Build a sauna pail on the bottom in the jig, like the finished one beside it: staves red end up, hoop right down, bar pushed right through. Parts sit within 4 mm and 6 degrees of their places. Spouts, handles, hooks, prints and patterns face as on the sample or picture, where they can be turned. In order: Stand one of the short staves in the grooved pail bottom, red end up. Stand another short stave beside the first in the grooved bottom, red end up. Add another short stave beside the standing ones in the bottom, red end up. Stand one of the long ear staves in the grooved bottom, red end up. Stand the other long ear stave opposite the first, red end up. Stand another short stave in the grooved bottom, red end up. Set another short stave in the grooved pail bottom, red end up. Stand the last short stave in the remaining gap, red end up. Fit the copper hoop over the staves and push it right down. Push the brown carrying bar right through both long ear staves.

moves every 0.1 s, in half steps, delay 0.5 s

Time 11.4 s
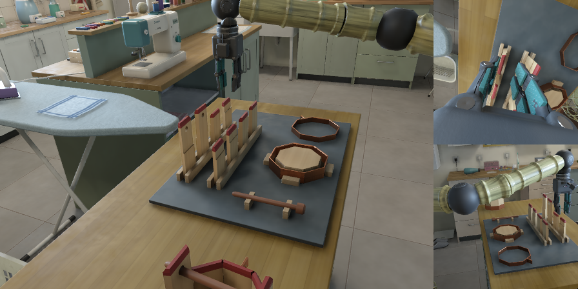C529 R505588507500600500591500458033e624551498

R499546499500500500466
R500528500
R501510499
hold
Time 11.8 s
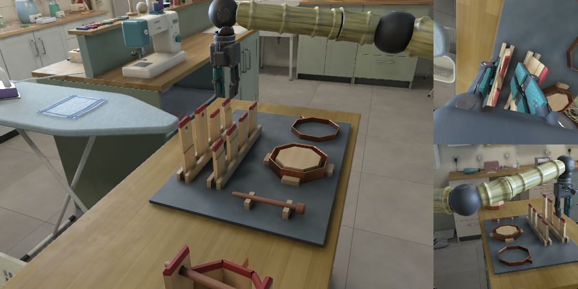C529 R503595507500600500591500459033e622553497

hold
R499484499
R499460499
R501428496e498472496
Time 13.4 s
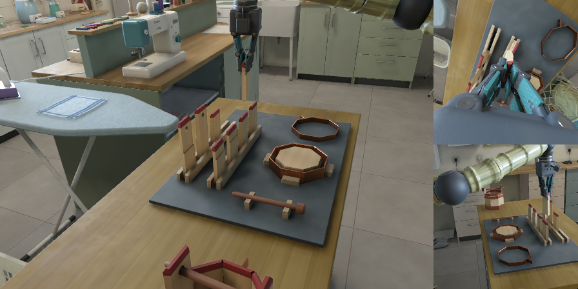C529 R519568490499600501597502477008e635539502

R582558434497470497500e554528521
R579558434497474497500e547528517
R573554434499478499500
R561546442499482499500
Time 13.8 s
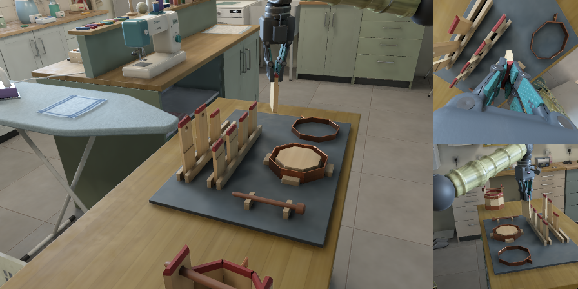C529 R538574475499600501600501507008e650538509

R545534455499488499500
R527520471
hold
R503502497
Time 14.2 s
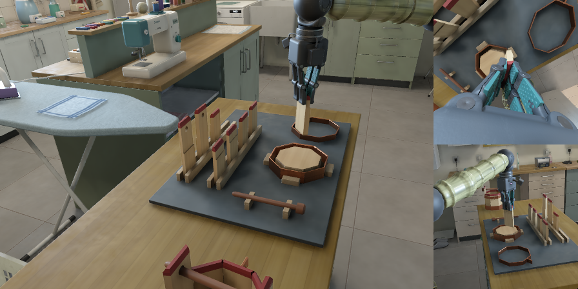C529 R555585462499600500596501529008e662544514

hold
hold
R500506500
R501518501501498499500
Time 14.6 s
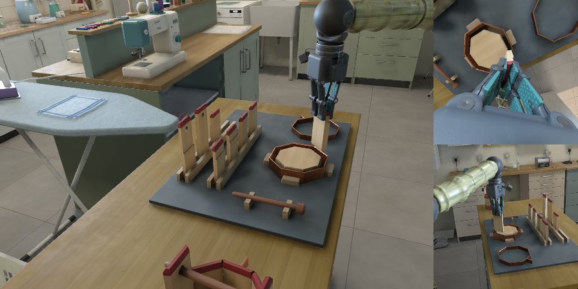C529 R564591454499600500594501535008e667546515

R501526501
R500526500
R500524500e503516503
R501524499
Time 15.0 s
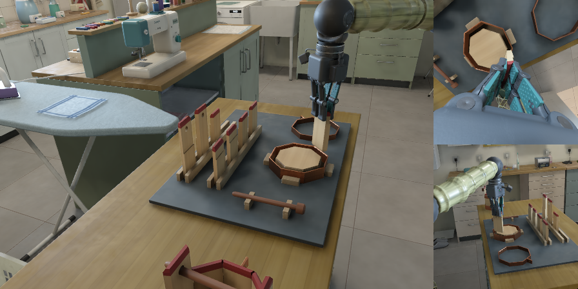C529 R564592454499600500594501535008e668546515

R501524499
R500522500
R500516500
hold
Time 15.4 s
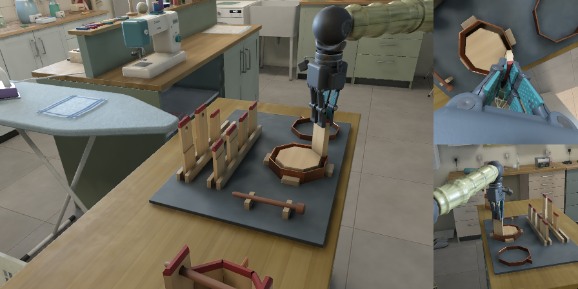C529 R564597454500600500593500536008e668547515

R500504497
hold
R500504497499500499521
hold
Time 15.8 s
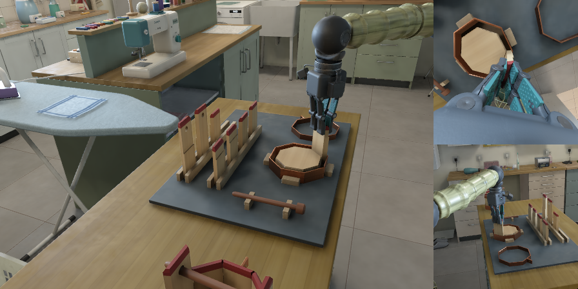C529 R564602454500600500593500536009e668550516

hold
hold
hold
R500482500
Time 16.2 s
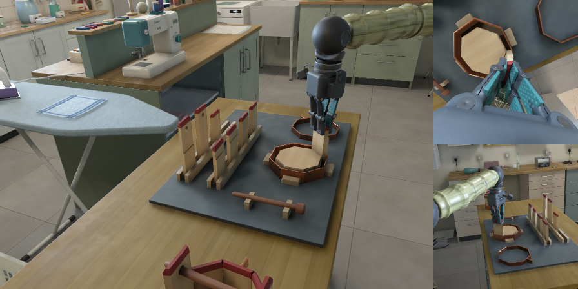C529 R564602454500600500593500536008e668550516

R500454500
R493430499
R483416498500500500504e477478492
R453432500500502500500
